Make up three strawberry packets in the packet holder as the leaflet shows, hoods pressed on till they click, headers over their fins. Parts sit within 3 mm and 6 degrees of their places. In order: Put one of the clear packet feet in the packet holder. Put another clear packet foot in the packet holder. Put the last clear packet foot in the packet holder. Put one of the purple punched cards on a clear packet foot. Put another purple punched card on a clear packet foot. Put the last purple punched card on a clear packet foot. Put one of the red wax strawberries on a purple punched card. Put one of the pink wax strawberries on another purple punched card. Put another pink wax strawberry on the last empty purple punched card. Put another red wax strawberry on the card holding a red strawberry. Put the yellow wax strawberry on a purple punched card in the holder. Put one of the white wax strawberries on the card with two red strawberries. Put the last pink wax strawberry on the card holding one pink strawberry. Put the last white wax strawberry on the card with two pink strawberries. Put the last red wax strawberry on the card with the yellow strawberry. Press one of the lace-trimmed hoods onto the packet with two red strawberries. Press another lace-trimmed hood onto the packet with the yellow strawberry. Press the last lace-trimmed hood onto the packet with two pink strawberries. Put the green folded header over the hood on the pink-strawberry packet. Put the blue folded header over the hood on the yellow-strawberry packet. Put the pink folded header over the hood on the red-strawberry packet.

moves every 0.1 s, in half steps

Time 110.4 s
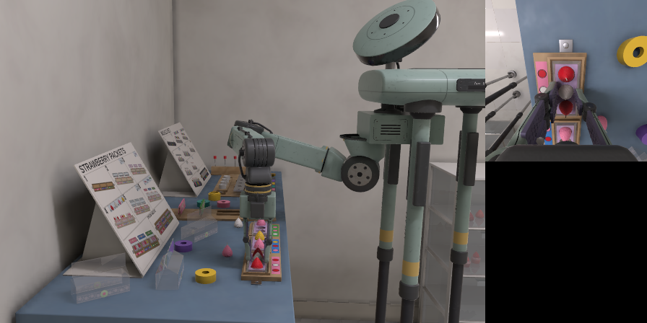C509 R508597519500600500400500508033e503537609

hold
hold
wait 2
R500486500
R500470500
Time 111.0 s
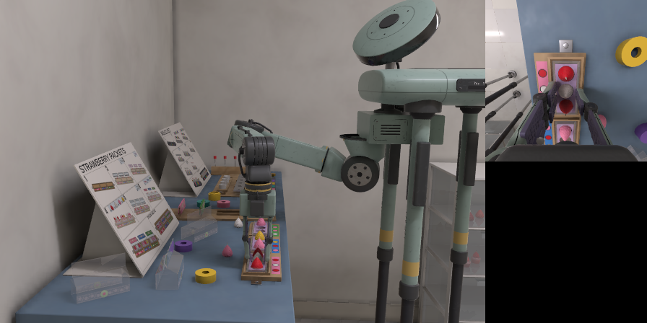C509 R508595519500600500400500508033e503537609

R498452502
R493442507500500500511e511470506
R480454524
R465468542
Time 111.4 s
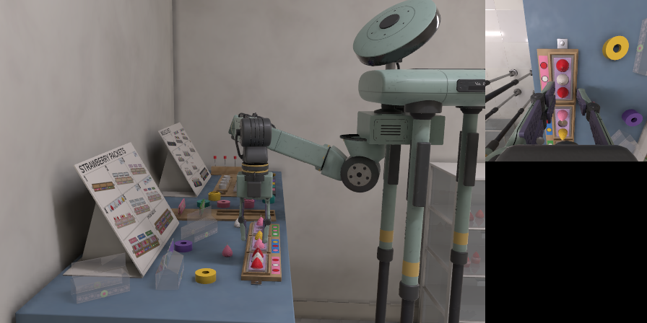C509 R505585522500600500400500508042e505532611

R451484561
R440496569
R442502569e518510558
R451508559e516510548
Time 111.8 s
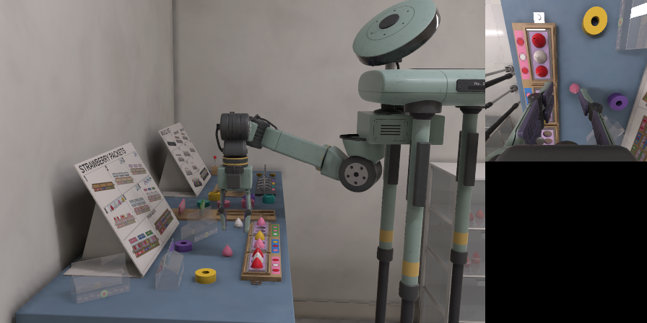C509 R495584535500600500400500508044e508535624

R467522541e511512535
R480536524
R490534510
R496522503
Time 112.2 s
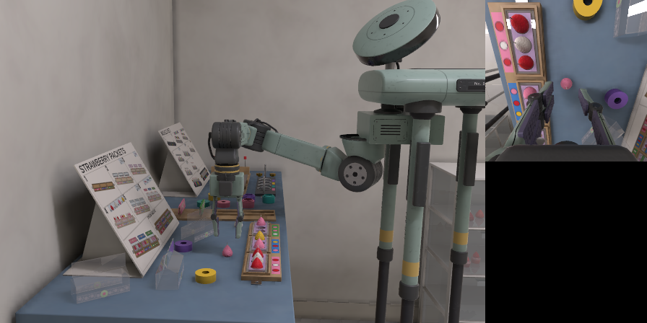C509 R489590541500600500400500508044e509538629

R500510502
hold
R500500500
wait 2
R500514498
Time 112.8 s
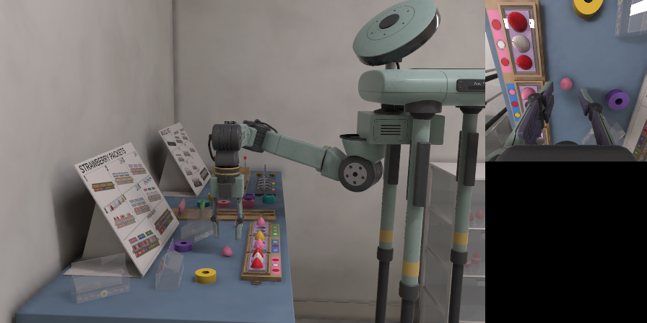C509 R489591541500600500400500508044e509539629

R500528498
R500538498
R500538500
R500532500
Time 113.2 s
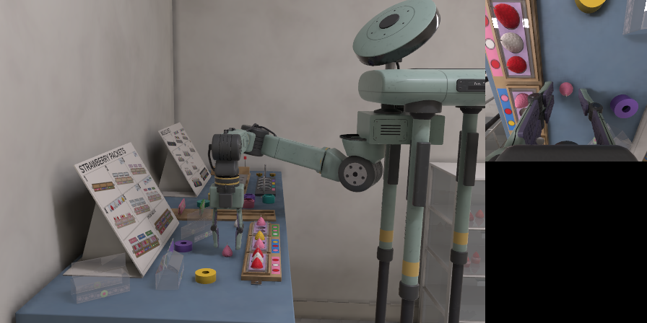C509 R489598541500600500400500508044e508543629

R500520500
hold
hold
R500500500500500500475
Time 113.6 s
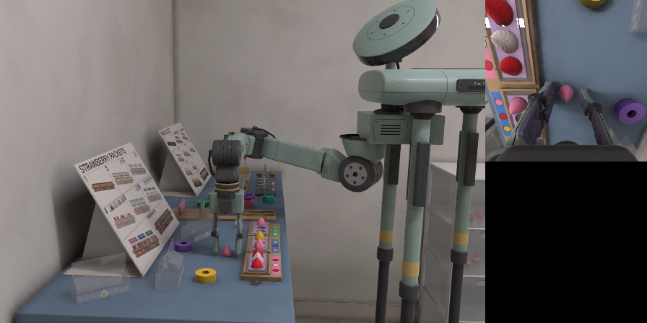C509 R489601541500600500400500508044e508544629

hold
hold
hold
hold
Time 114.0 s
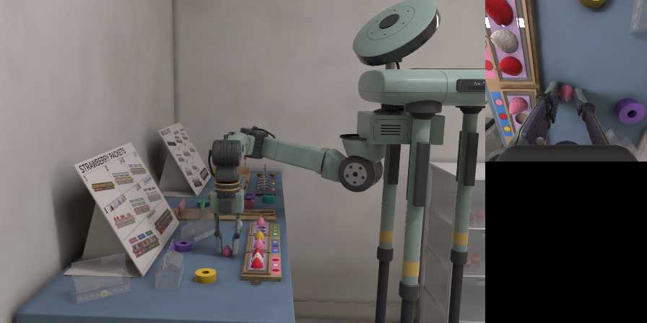C509 R489601541500600500400500508028e508544629

hold
hold
R500500500500500500495
hold
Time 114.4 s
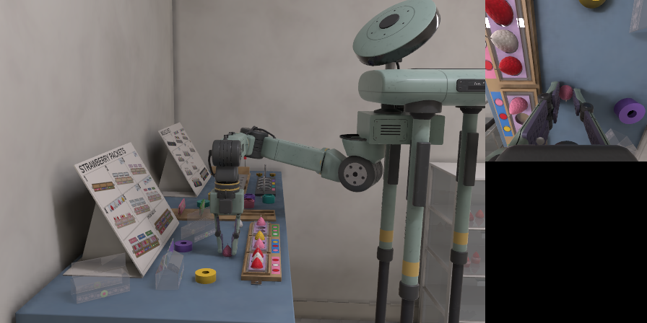C509 R489601541500600500400500508023e508544629

hold
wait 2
R500486500e505484503
R500470502
R504448509
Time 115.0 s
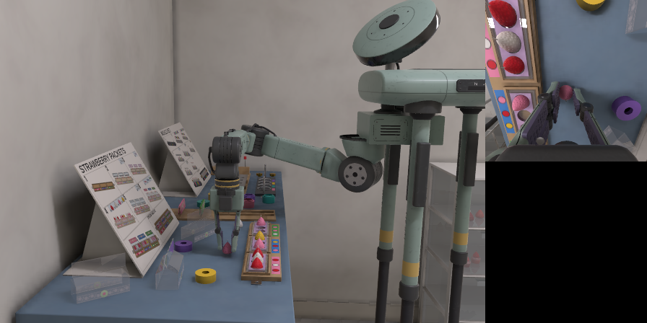C509 R489598541500600500400500508023e508542629

R510432518
R520440539
R532458559e535482554
R540478576e547492570
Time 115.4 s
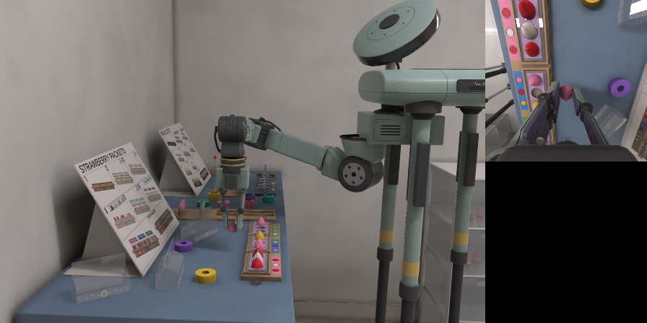C509 R494585549500600500400500508023e514537637

R546490587e557502580
R549496590e563510581
R549496590e569514580
R548498588e576512577
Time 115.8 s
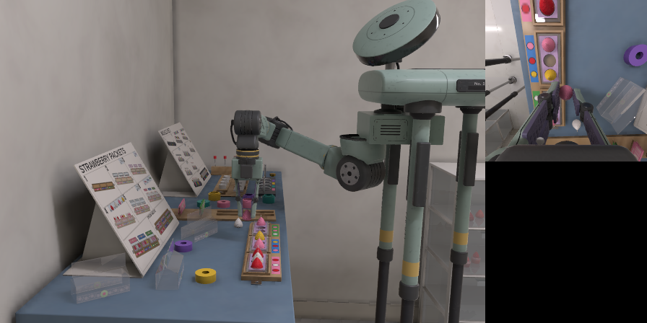C509 R504583568499600500400499508023e528538655

R545500585e589490570
R539508574e585490559
R532518557e566508546
R519536533
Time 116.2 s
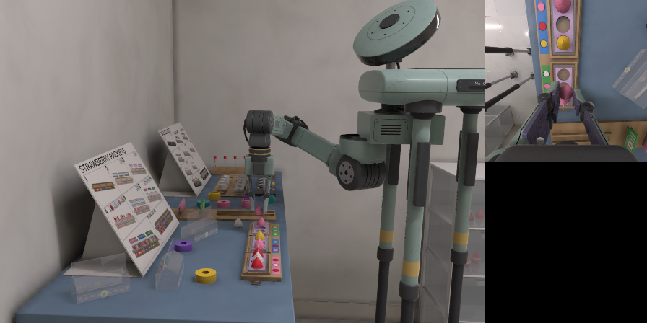C509 R512585583500600500400500508023e545539668

R507544513
R500536502
R500524500
hold
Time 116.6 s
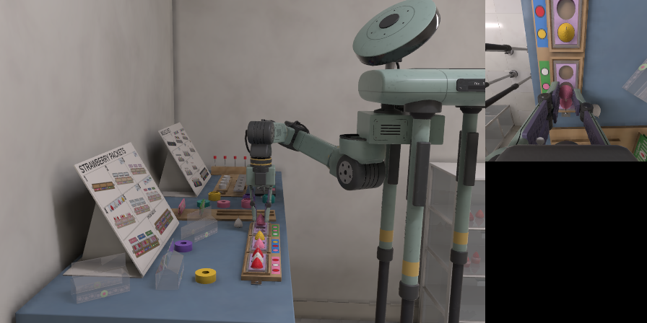C509 R513593586501600500400500508023e546543669

hold
R500500500
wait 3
R500502500
R500506500
